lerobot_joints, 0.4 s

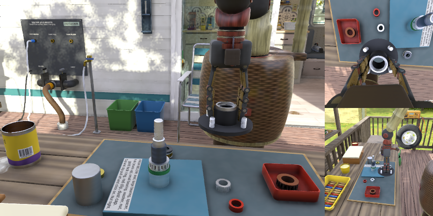R joints 7 10 36 107 1 27 -20, 482 -50 164, 0 1 -100, 22 -98 -1, 60. Torso joints 266. Camera 1137 -26 400, -90 -27 -34, -28 96 -1
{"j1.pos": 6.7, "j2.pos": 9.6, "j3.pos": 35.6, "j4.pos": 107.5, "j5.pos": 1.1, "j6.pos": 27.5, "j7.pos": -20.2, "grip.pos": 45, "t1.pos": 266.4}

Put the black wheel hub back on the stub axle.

{"j1.pos": 11.9, "j2.pos": 11.3, "j3.pos": 28.8, "j4.pos": 99.5, "j5.pos": 0.6, "j6.pos": 40.1, "j7.pos": -24.9, "grip.pos": 38, "t1.pos": 266.6}
